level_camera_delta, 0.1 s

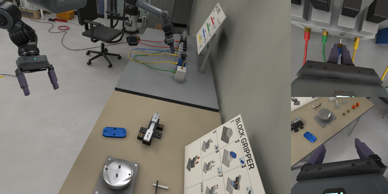R -328 475 589, 42 70 -57, -67 -18 -72, 94. L 320 676 1512, 42 90 -7, -17 0 -99, 15. Base. Camera 1556, 8 62 78, 99 -13 0

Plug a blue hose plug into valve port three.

R500500500 L502499501500500500485 B500500500
